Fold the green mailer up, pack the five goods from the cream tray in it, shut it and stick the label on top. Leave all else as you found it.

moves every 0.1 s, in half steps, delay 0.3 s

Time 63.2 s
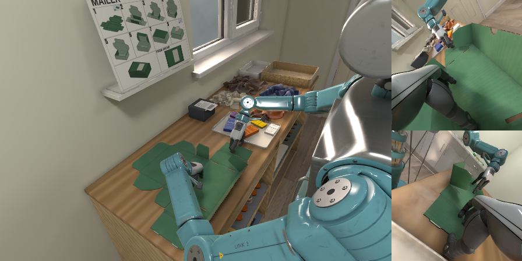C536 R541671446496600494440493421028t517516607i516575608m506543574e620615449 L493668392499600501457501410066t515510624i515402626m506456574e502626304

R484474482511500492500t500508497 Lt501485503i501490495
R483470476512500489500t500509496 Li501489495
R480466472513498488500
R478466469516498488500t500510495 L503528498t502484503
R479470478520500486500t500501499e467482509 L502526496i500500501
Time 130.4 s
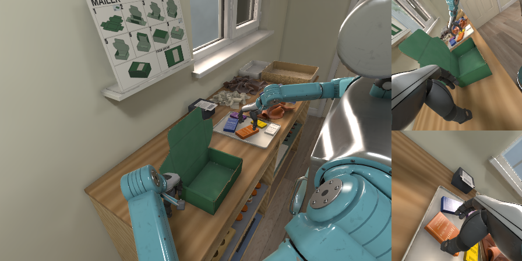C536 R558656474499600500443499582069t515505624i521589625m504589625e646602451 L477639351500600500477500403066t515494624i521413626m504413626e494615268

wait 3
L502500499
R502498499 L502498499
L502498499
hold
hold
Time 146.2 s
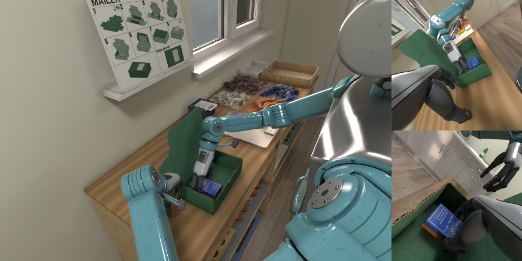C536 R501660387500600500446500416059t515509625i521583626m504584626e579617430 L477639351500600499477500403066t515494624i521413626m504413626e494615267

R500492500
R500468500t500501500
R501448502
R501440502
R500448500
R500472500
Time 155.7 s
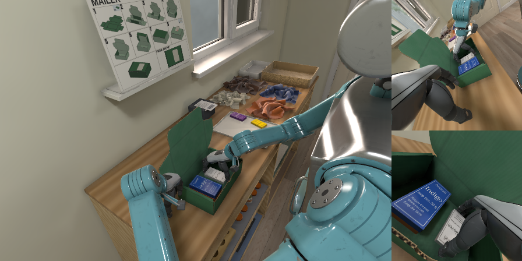C536 R513666404500600500416500555088t515495624i521598626m504598625e597630427 L477639351500600499477500403066t515494624i521413626m504413626e494615267

Rm500503500
hold
Rt500499500
R500480500
R500454500
R503422505
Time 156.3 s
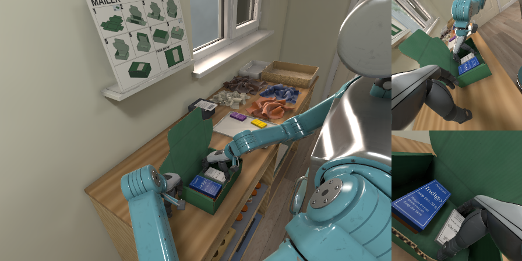C536 R513666404500600500416500555096t515491624i521601626m504603625e597630427 L477639351500600499477500403066t515494624i521413626m504413626e494615267

R508396511e472472523
R525406539e496468540
R548436574500502500500e540472555
R567468600500504500500e579476562
R574488610499506498500e599476559
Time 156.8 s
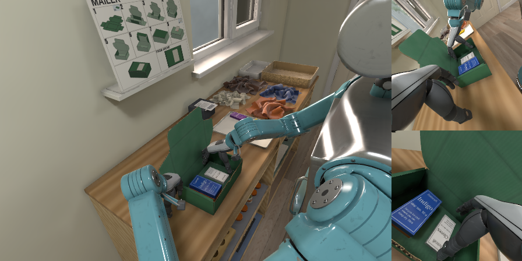C536 R514652405500600500416500555096t515491624i521601626m504603625e593627429 L477639351500600500477500403066t515494624i521413626m504413626e494615267

R570500612500506497500e604470553
R564504614502506499500e604462546
R559506617500506500500
R557508621500506500500
R556508620500508500500
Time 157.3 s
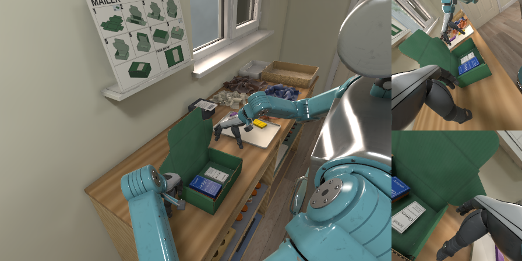C536 R530643429500600500418500558096t515491624i521601626m504603625e612620444 L477639351501600500477500403066t515494624i521413626m504413626e494615267

R556508620500508500500
R556508620500506500500
R555508621500506500500
R546510622500506500500
R532514624503506500500
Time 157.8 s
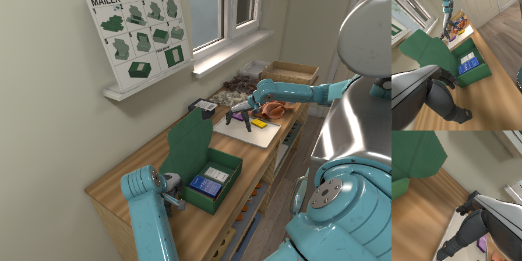C536 R545645460500600500422500562096t515491624i521601626m504603625e636608452 L477639351501600500477500403066t515494624i521413626m504413626e494615267

R516518626503506500500
R502524626500506500500
R495538614500504500500
R494552598503504500500
R495544562
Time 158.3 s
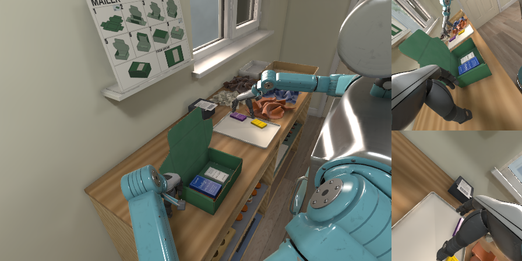C536 R555648492500600500425500566096t515491624i521601626m504603625e642600454 L477639351500600500477500403066t515494624i521413626m504413626e494615267

hold
hold
hold
R500502500
hold
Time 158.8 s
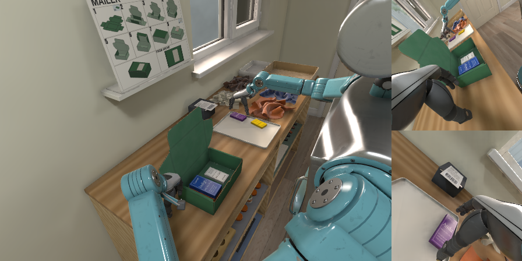C536 R554657513500600500427500568096t515491624i521601626m504603625e630605454 L477639351500600499477500403066t515494624i521413626m504413626e494615267

R499506498
R498520497499504498500
R498534497
R499542498
R500540500
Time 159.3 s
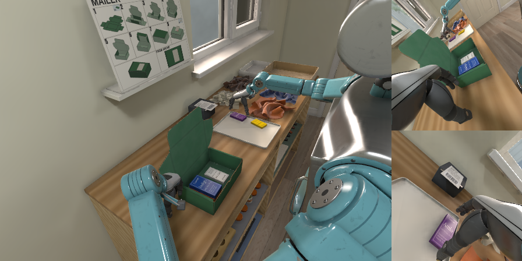C536 R554657513500600501427499568096t515491624i521601626m504603625e630605454 L477639351500600500477500403066t515494624i521413626m504413626e494615267

R500524500
hold
hold
Rt500501500m500499500
Rt500507501i500496500m500493500
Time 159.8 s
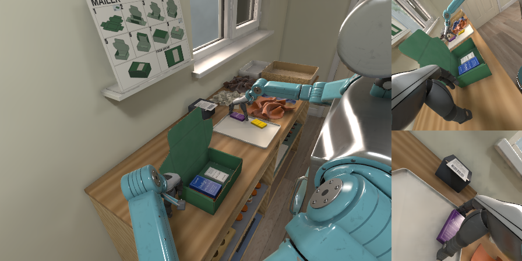C536 R554666513500600500428500569096t515491624i521601626m504603625e628608453 L477639351500600499477500403066t515494624i521413626m504413626e494615267

Rt500511500i500491500m500489500
R500496500t500505500m500495500
R500474500t500498500i500499499m500495500
R500450493t500509501i500502500
R500432463t501523502i499495503m500493500e541470510
R502426427t501533500i499485503m500491500
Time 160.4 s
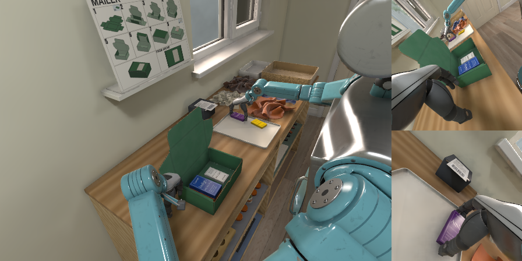C536 R554666513500600500428500569082t515497624i521594626m504595625e628608453 L477639351500600499477500403066t515494624i521413626m504413626e494615267

R504438396500496500500t500528500m501489500
R504452382498494501500t500527499i500483502m501487499
R495466376498494501500t500526499
R483474377497494500500
R466482377497492500500
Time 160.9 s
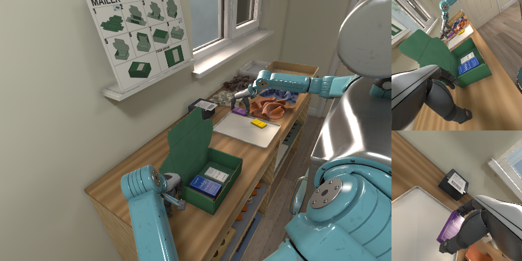C536 R554650499500600501427499569079t516502625i521596627m504595625e639602454 L477639351501600500477500403066t515494624i521413626m504413626e494615267

R453488379497492500500
R444492380499492498500
R444492380500494500500
R444492380500494500500
R445492382500492500500
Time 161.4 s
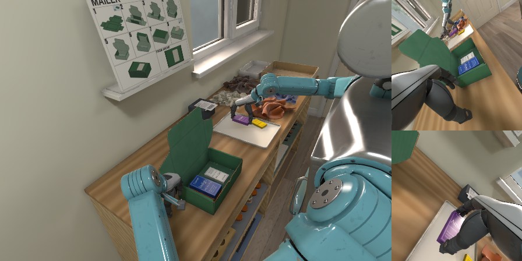C536 R548644467500600500423500564078t515501625i521595627m504595625e640604453 L477639351500600499477500403066t515494624i521413626m504413626e494615267

R442492384499492498500e404540473
R440494385497492500500e398534465
R434496387498494501500e394532455
R431500390500494500500e394528448
R430510392500494500500e399522442
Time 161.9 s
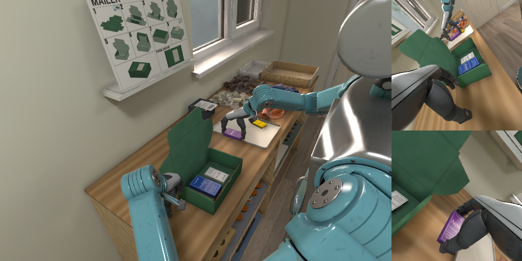C536 R534642437500600500420500559078t515501625i521595627m504595625e618617447 L477639351500600499477499403066t515494624i521413626m504413626e494615267

R433528400500494500500e419520438
R453564428e463524448
R473594458e502528462
R490588483e519526479
R498562497t502527499i499485501e520516490
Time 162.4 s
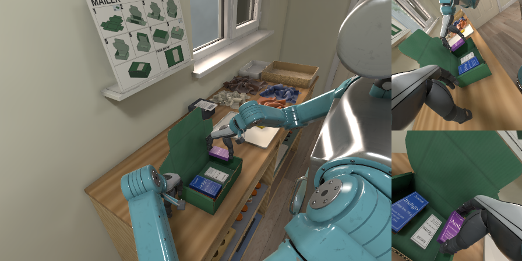C536 R516644408500600500417500555078t515501625i521595627m504595625e592624433 L477639351500600499477499403066t515494624i521413626m504413626e494615267

R501536502e515508497
R501520502
R501510502
R501504502
hold
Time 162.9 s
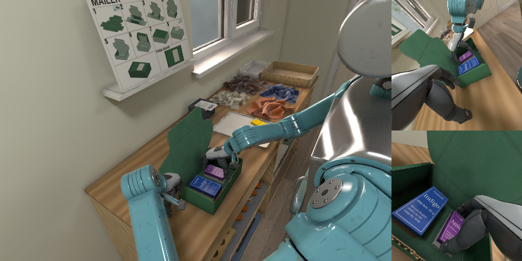C536 R512662403500600500416500555078t516501625i521595627m504595625e594629427 L477639351500600500477500403066t515494624i521413626m504413626e494615267

hold
hold
hold
R502502499
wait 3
R501502502t500514500i500493501m500494500
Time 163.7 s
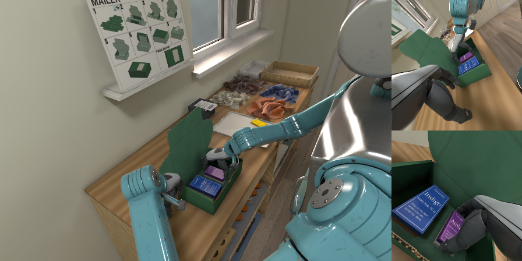C536 R513663403500600500416500555078t516501625i521595627m504595625e595629427 L477639351500600500477500403066t515494624i521413626m504413626e494615267

Rt500499500i500499500m500499500
Ri500501500m500501500
Rt500499500i500501500m500502500
Rt500500501i500502500m500502500
Rt500500501m500502500
Ri500501500
hold
R499484498
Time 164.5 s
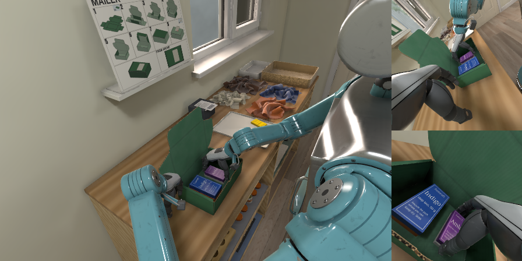C536 R513663403500600500416500555085t516498625i521598627m504597625e595629427 L477639351500600499477500403066t515494624i521413626m504413626e494615267

R499458498
R506430508i500499500
R516410526t500497499i500501500m500503500
R536418553500502500500t499496499e513472545
R558448581500506500500t499496499i500502499e552474559
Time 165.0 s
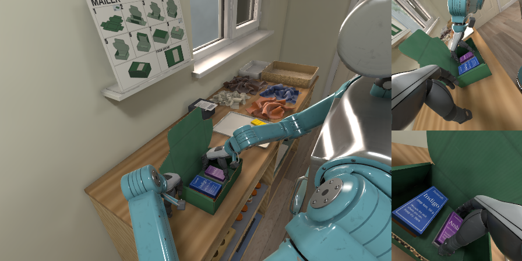C536 R513659403500600500416500555085t516498626i521599626m504598625e594628427 L477639351500600499477500403066t515494624i521413626m504413626e494615267

R575478598500510500500t499497499e585478560
R582492604499514498500e603478554
R581500607500514497500e608472548
R578506609502514499500t500499500i500501500e612464543
R576508610500514500500e613454535
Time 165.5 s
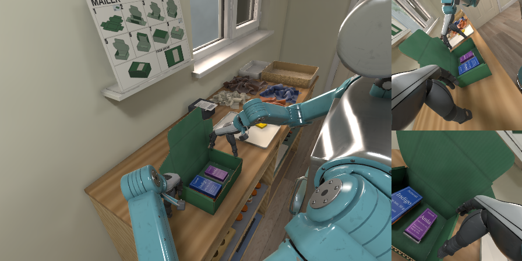C536 R524643418499600500419499558091t515494625i521599626m504601625e603623439 L477639351501600500477500403066t515494624i521413626m504413626e494615267

R576508610500514500500e610444527
R576508610500514500500e604436522
R576510610500514500500e596428517
R576510610500516500500e587422512
R576510610500516500500e573416506
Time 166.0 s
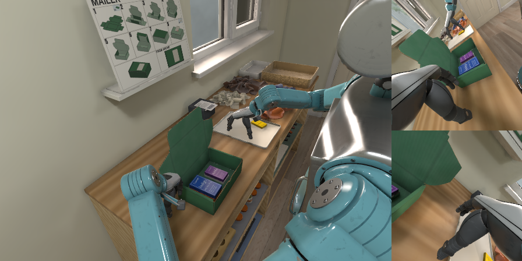C536 R544644447500600500426500568093t515493624i521601626m504601625e632612450 L477639351500600500477500403066t515494624i521413626m504413626e494615267

R577516607502514499500e562412505
R577526607502512499500e546422502
R570540598500510500500
R561554585500508500500
R544550557
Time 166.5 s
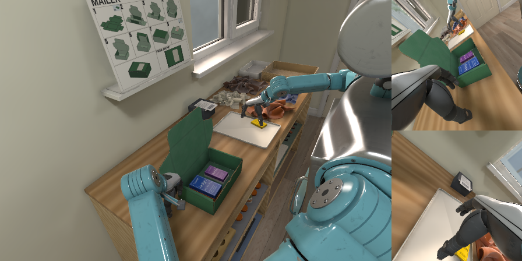C536 R566648478500600500437500577093t515493625i521601626m504601625e655587453 L477639351500600500477500403066t515494624i521413626m504413626e494615267

R521528526
R505506507501502502500
R499500498
hold
R499504498t500502500i500498500m500497500
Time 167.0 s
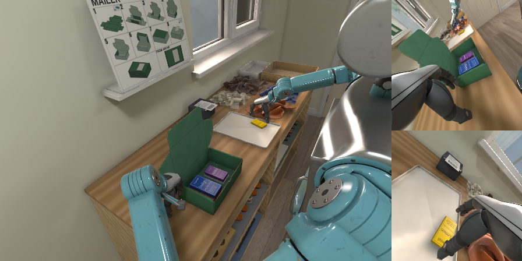C536 R577657494500600500440500580093t515493625i521601626m504601625e658585452 L477639351500600500477500403066t515494624i521413626m504413626e494615267

R497516500m500498500
R497530500t500511502i499493501m500495500
R497540500t500501500i499500500m500499500
R499542498t500508501i500495501m500496500
R500528500t500496499i500502499m500501500
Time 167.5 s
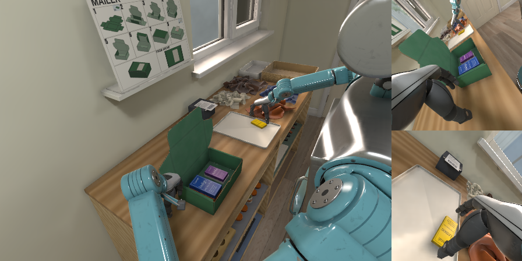C536 R577659493500600500441500580089t515495625i521599626m504599625e657586452 L477639351500600500477500403066t515494624i521413626m504413626e494615267

Rt500501500i500499500m500499500
R500500500502500499500t500495499i500503499m500502500
hold
hold
Rt500503499i500496499m500493500
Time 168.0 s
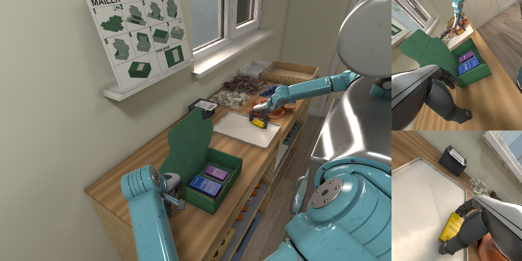C536 R577666493499600500441500580083t515499625i521596626m504597625e656592451 L477639351500600499477500403066t515494624i521413626m504413626e494615267

Rt500510500i500490500m500488501
Rt500511500i500490500m500490500
R500496500i500495501m500498500
R500476500t500517500i500490500m500495499
R497450495t501528498i500483500m500491499
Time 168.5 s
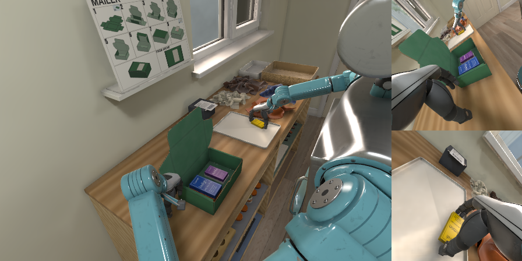C536 R577666493500600500441500581077t515500625i521593625m504592625e656592451 L477639351500600499477500403066t515494624i521413626m504413626e494615267

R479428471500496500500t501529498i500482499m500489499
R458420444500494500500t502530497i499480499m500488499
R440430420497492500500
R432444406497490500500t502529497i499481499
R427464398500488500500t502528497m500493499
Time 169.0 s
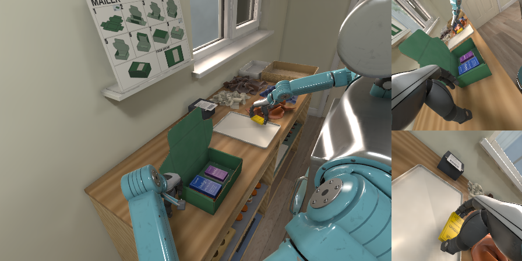C536 R574655489500600501439499580069t515505625i521589626m504589625e657586452 L477639351500600499477500403066t515494624i521413626m504413626e494615267

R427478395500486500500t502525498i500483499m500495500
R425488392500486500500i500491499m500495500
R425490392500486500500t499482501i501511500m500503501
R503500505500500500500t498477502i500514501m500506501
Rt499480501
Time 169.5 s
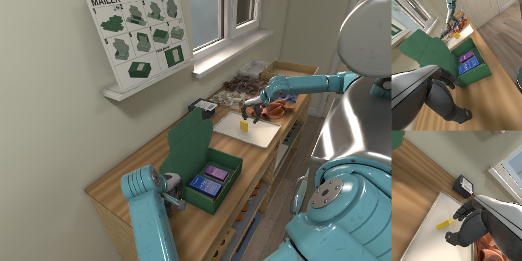C536 R558644467500600500433500574033t516528623i520572625m504580624e648598452 L477639351500600499477500403066t515494624i521413626m504413626e494615267

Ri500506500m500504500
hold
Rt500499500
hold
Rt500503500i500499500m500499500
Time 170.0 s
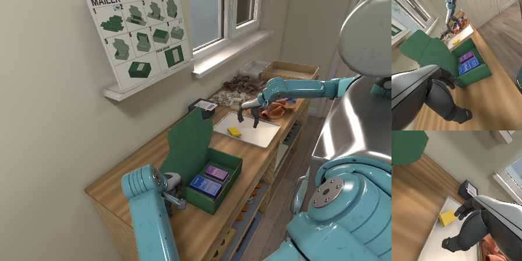C536 R555644462500600500431500572062t515508624i521585626m504586626e645603451 L478638351500600499477500403066t515494624i521413626m504413626e494615267

R494504509498484501500t500503500
R484510519496462501500t500510500i500494500m500497500
R481512528494450502500t500503500i500497500m500497500
R479512530493446505500t500507500i500495500m500497500
R478510531493446505500t500498500i500499500
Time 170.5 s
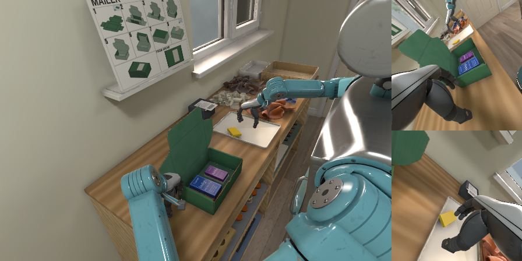C536 R554644462500600500428500569061t515509624i521586625m504586625e645602452 L477639351500600500477500403066t515494624i521413626m504413626e494615267

R478512531493446505500
R478512531496446505500i500501500
R478512531496444505500
R478512531495444503500
R477512529495446503500
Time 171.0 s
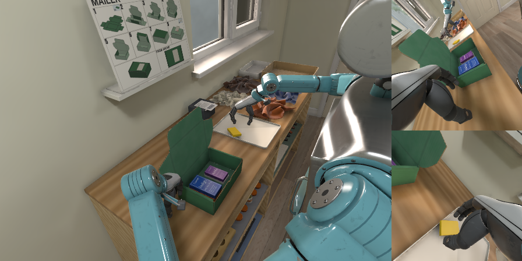C536 R549647469499600494404501529053t515514624i521581625m504582625e644599454 L477639351500600500477500403066t515494624i521413626m504413626e494615267

R480528524495452503500
R486546518497462502500
R493542510498476501500
R496520505
hold
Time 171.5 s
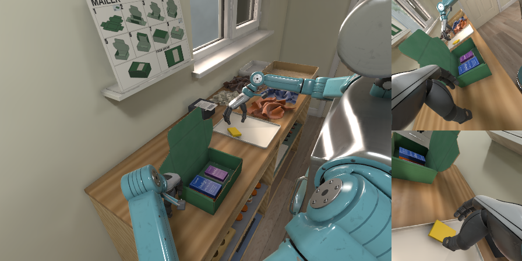C536 R543652477500599488402498482055t515512624i521582625m504582625e628604455 L477639351500600499477500403066t515494624i521413626m504413626e494615267

hold
R502518499
R502538499
R500544500
R500538500
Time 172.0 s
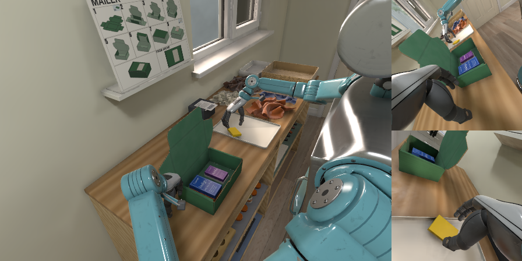C536 R542657478500599487404497471055t515512624i521582625m504582625e622606454 L477639351500600500477500403066t515494624i521413626m504413626e494615267

R500524500
R500510500
hold
hold
hold
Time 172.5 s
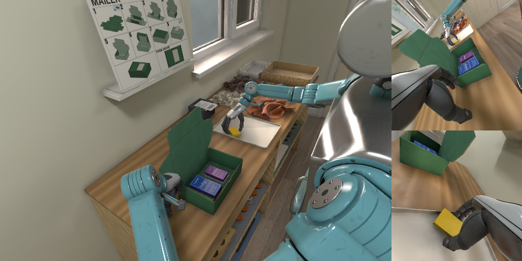C536 R542666478501599487404497472055t515512624i521582625m504582625e620610452 L477639351500600499477500403066t515494624i521413626m504413626e494615267

Rt500503500i500497500m500497500
Rt500505500i500492500m500491500
Ri500493500m500490500
Rt500504500i500495500m500495500
Rt500504500i500496500m500496500
Rt500509499i500494499m500497499
Rt501520496i500488498m500493498
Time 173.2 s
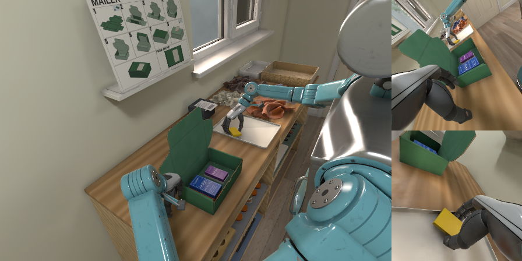C536 R542666478501599488404497472045t515516624i521576625m504575626e620610452 L477639351500600499477500403066t515494624i521413626m504413626e494615267

Rt502529493i500483496m500491497
Rt502527493
Rt502527493i499482496m501489497
R500496500t502525494i499483496
R500476500t502523494i499484496m500490497
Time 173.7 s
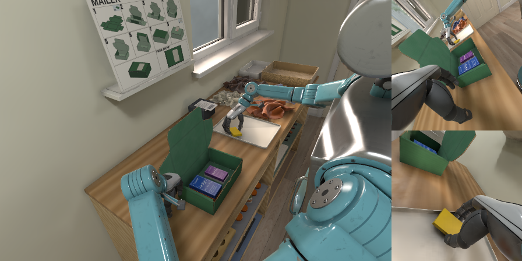C536 R542666478501599488404497472039t515519624i521573625m504573625e620610452 L477639351500600499477500403066t515494624i521413626m504413626e494615267

R498454494t502521496i499486497m500491498
R493432466503494500500t502519496i499488497m500492498
R486424432503486500500t501518497i500489498
R482432402503478500500t501516497m500493498e519482509
R478448387503470500500i500490498
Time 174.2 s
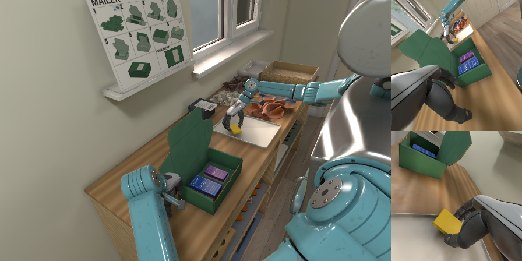C536 R542660477501599488404497471040t515518624i521573625m504573625e622608453 L477639351500600499477500403066t515494624i521413626m504413626e494615267

R473460379504464502500t501515497i499491498m500494498
R466468377506462501500
R459474377506462501500
R453480379504462502500t501517497i500490498
R442488384505460504500t501519497i500489498m500493499
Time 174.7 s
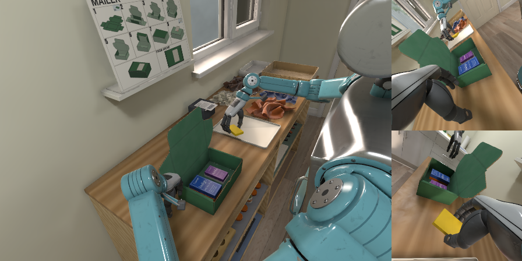C536 R535644447502600494416499446040t516518624i521573625m504573625e622606454 L477639351500600499477500403066t515494624i521413626m504413626e494615267

R432496388505460504500t501519496m500493498
R429506391503466505500
R434520397502472503500t501518497m501493498
R449554421501484502500
R466584448501494502500
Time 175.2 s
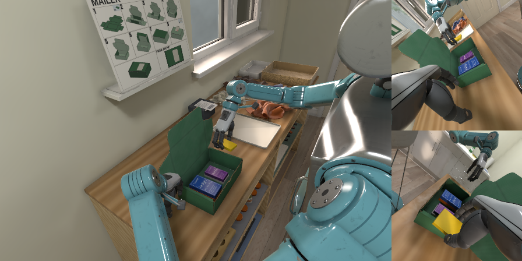C536 R522641420501600499437500422040t516518624i521573625m504573626e605610450 L477639351500600499477499403066t515494624i521413626m504413626e494615267

R484582474t500517497i500490498
R494558492t500516497
R500534500m500494498
R501520502
hold
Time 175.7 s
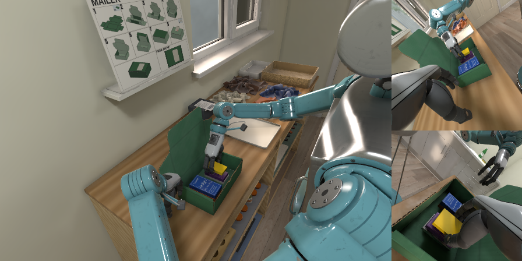C536 R512658404500600500445500416040t515518624i521573625m504573626e591617439 L477639351500600499477500403066t515494624i521413626m504413626e494615267

hold
hold
R500502500t501508499i500495499m500497499
Rt501500500i500499500m500499500
Rt500499500i500501500m500501500
Rt500498500i500502500m500502500
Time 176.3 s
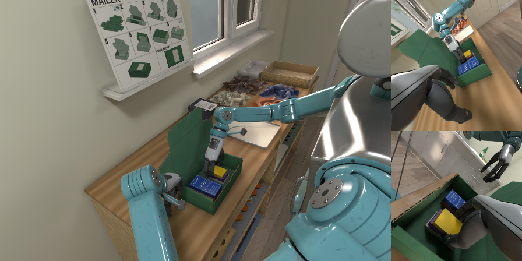C536 R512661405500600500445500416040t515518624i521573625m504573626e592618439 L477639351500600500477500403066t515494624i521413626m504413626e494615267

Rt500498500i500502500m500503500
Rt500498500i500503500m500503500
Rt500493500i500509500m500508500
Rt500491500i500512500m500511500
hold
